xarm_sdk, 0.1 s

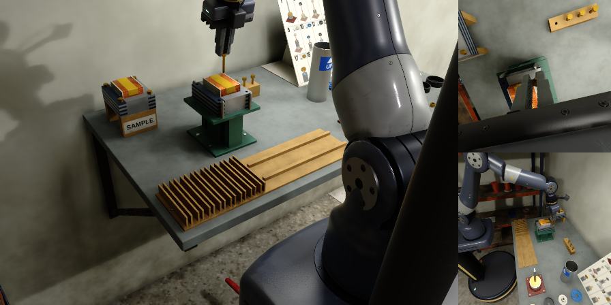R 633 -118 201, 21 0 -98, 0 -100 0, 10. Base. Camera -153 405 566, 67 -47 -58, -56 -83 1
arm.set_servo_cartesian([633.4, -117.9, 201.4, -179.9, -12.2, 0.2])
arm.set_gripper_position(78)
base.move(0.0, 0.0, 0.0)

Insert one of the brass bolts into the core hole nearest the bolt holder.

arm.set_servo_cartesian([634.3, -117.8, 190.6, -179.9, -12.3, 0.2])
arm.set_gripper_position(0)
base.move(0.0, 0.1, 0.0)
